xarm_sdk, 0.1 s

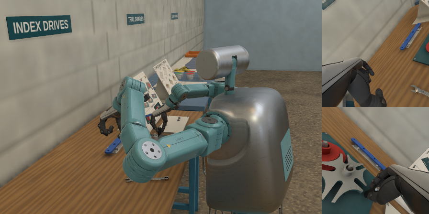R 508 -140 60, -1 1 -100, 95 30 0, 11, tips 14 32 125, 24 56 126, 6 61 125. L 414 341 203, -1 0 -100, -100 -3 1, 27, tips 16 -17 106, 16 -76 108, 6 -43 74. Base. Camera -273 1158 632, 49 -82 -29, -86 -50 -2
right.set_servo_cartesian([508.1, -140.4, 60.0, -179.9, -0.8, 107.5])
right.set_gripper_position(102)
right.move_thumb(14.5, 31.9, 124.6)
right.move_index(23.8, 56.0, 125.6)
right.move_middle(6.0, 60.8, 125.3)
left.set_servo_cartesian([413.8, 340.8, 203.3, 179.7, -0.2, -88.3])
left.set_gripper_position(243)
left.move_thumb(16.0, -17.3, 106.4)
left.move_index(16.5, -76.1, 107.8)
left.move_middle(6.0, -43.4, 73.8)
base.move(0.0, 0.0, 0.0)

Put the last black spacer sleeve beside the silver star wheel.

right.set_servo_cartesian([508.1, -140.2, 58.1, -180.0, -0.8, 107.4])
right.set_gripper_position(0)
right.move_thumb(15.7, 41.1, 122.3)
right.move_index(22.8, 52.0, 124.6)
right.move_middle(5.8, 56.6, 123.9)
left.set_servo_cartesian([413.7, 340.8, 203.3, 179.7, -0.2, -88.3])
left.set_gripper_position(244)
left.move_thumb(15.8, -17.2, 106.5)
left.move_index(16.4, -76.6, 107.7)
left.move_middle(6.0, -43.4, 73.9)
base.move(0.0, 0.1, 0.0)
